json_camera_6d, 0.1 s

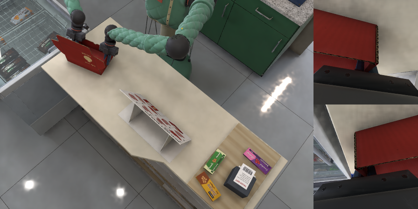R -538 -369 1766, -27 79 55, 91 40 -13, 10. L -322 -269 1733, -26 79 55, 91 39 -14, 9. Base. Camera 1499, 5 -43 -90
{"right": {"position": [-0.538, -0.369, 1.766], "rotation": [0.324, -0.460, 0.827, 0.907, 0.400, -0.134], "gripper": 0.010}, "left": {"position": [-0.322, -0.269, 1.733], "rotation": [0.330, -0.464, 0.822, 0.908, 0.394, -0.142], "gripper": 0.009}, "base": [0.000, 0.000, 0.000]}

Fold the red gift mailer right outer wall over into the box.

{"right": {"position": [-0.539, -0.362, 1.780], "rotation": [0.335, -0.458, 0.823, 0.903, 0.407, -0.141], "gripper": 0.008}, "left": {"position": [-0.323, -0.270, 1.734], "rotation": [0.336, -0.461, 0.821, 0.903, 0.405, -0.142], "gripper": 0.000}, "base": [0.000, 0.000, 0.000]}
